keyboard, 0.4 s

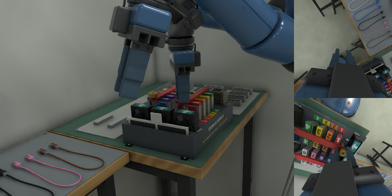R 79 223 733, 1 100 0, 4 0 -100, 24. L -39 114 439, -33 94 -10, -29 1 96, 25. Base. Camera 352, -2 29 96, 100 7 0

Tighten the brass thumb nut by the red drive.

R> e13 x4
